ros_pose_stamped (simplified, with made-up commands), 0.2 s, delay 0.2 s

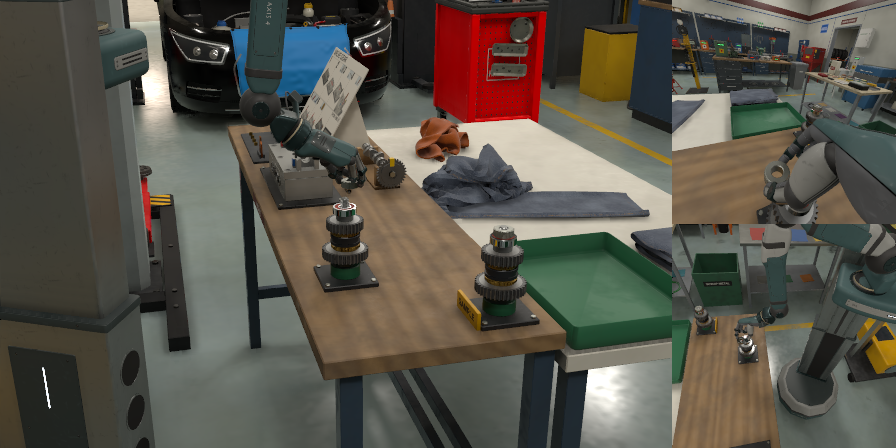R 277 -432 198, 54 -14 -83, -24 -97 0, 18, tips 15 23 124, 15 68 125, 7 45 62. Base. Camera -1202 -833 698, 90 26 -36, 27 -96 -2
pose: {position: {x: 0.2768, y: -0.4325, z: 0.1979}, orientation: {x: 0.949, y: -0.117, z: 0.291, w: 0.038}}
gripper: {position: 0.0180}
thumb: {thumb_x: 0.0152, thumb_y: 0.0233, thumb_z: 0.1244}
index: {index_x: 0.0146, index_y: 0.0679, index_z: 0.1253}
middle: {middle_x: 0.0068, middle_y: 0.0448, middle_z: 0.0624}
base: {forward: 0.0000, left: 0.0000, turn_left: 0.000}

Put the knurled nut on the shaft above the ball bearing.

pose: {position: {x: 0.2412, y: -0.4297, z: 0.2008}, orientation: {x: 0.944, y: -0.150, z: 0.290, w: 0.045}}
gripper: {position: 0.0030}
thumb: {thumb_x: 0.0163, thumb_y: 0.0363, thumb_z: 0.1216}
index: {index_x: 0.0162, index_y: 0.0549, index_z: 0.1221}
middle: {middle_x: 0.0068, middle_y: 0.0448, middle_z: 0.0623}
